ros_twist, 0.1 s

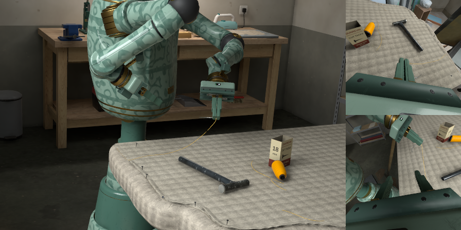R 240 -346 232, 55 61 -57, 74 -68 -1, 60. L 429 -273 190, 25 -75 -61, -95 -32 0, 1. Camera 916 -1975 705, -33 90 -28, 93 36 6

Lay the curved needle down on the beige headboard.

right_twist: {linear: {x: 0.000, y: 0.000, z: 0.000}, angular: {x: 0.00, y: 0.00, z: 0.00}}
right_gripper: {position: 0.060}
left_twist: {linear: {x: -0.021, y: -0.029, z: -0.057}, angular: {x: -0.05, y: 0.00, z: -0.07}}
left_gripper: {position: 0.005}
